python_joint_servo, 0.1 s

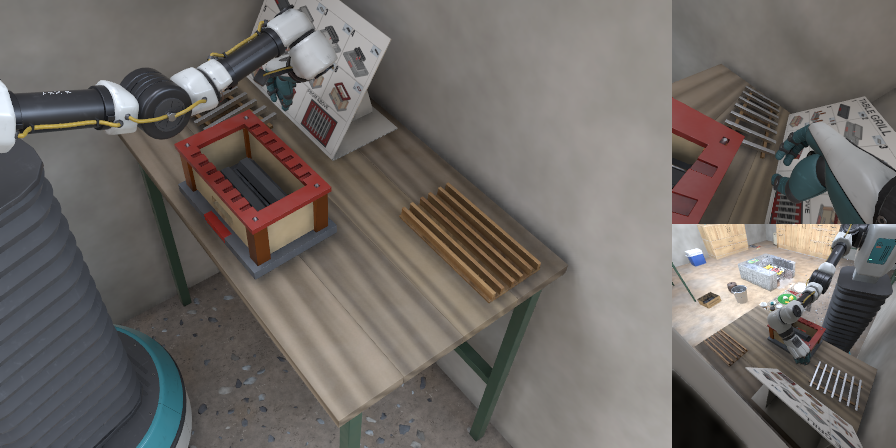R joints 60 11 38 47 -87 -76, 639 -217 140, 4 10 -99, 35 93 10, 19, tips 15 30 124, 23 64 125, 6 63 125, -10 40 66, -21 39 60. Torso joints 404. Base. Camera -196 -1030 1071, 51 41 -76, 62 -78 0
arm.servo_j([1.044, 0.185, 0.664, 0.823, -1.525, -1.325])
arm.gripper.move(0.019)
arm.move_thumb(0.015, 0.030, 0.124)
arm.move_index(0.023, 0.064, 0.125)
arm.move_middle(0.006, 0.063, 0.125)
arm.move_ring(-0.010, 0.040, 0.066)
arm.move_little(-0.021, 0.039, 0.060)
torso.move(0.404)
base.move(0.000, 0.000, 0.000)

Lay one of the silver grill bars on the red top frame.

arm.servo_j([1.030, 0.188, 0.716, 0.827, -1.546, -1.302])
arm.move_index(0.024, 0.064, 0.126)
arm.move_middle(0.006, 0.064, 0.125)
torso.move(0.382)
